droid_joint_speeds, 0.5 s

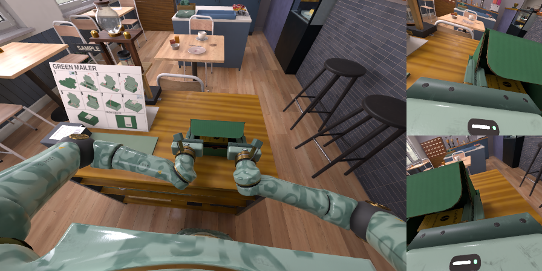R joints 39 33 -78 116 -14 -91 115, 505 -112 901, 98 1 -19, 1 -100 0, 2. L joints 63 28 -105 114 8 -114 141, 504 91 904, 98 1 -19, 1 -100 0, 2. Torso joints 319. Base. Head 6 53. Camera 147 7 1347, 60 6 -80, 10 -100 0

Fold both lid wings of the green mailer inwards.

[0.00, 0.03, -0.04, 0.08, 0.03, -0.08, 0.00, 0.82, 0.00, 0.00, 0.00, 0.00, 0.00, 0.00, 0.00, 1.00, -0.001, 0.000, 0.000, 0.000, 0.00, 0.00]
